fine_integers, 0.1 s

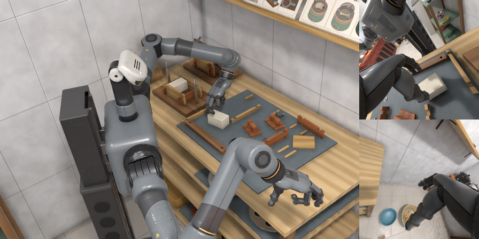R 463 -444 285, 1 -1 -100, 98 -20 1, 96, tips 17 -13 122, 29 106 123, 6 107 125, -13 40 67. L 424 304 109, 0 -1 -100, 79 61 -1, 65, tips 17 -6 124, 27 -87 125, 6 -88 125, -13 -41 67. Base. Camera 122 -1146 1163, 7 80 -60, 98 -17 -12
46298,-44371,28544,24252,19812,15,9600,1682,-1295,12185,2906,10596,12349,560,10700,12461,-1308,4008,6702,42426,30352,10889,13874,28085,-165,6481,1664,-628,12386,2727,-8744,12474,560,-8773,12489,-1313,-4052,6673,0,0,0

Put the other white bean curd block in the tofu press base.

46275,-44366,28570,24252,19811,17,9600,1682,-1267,12195,2905,10594,12350,560,10697,12462,-1292,4010,6691,42404,30411,10696,13859,28085,-161,6516,1674,-613,12385,2683,-8781,12469,560,-8790,12492,-1331,-4048,6620,1,0,-4
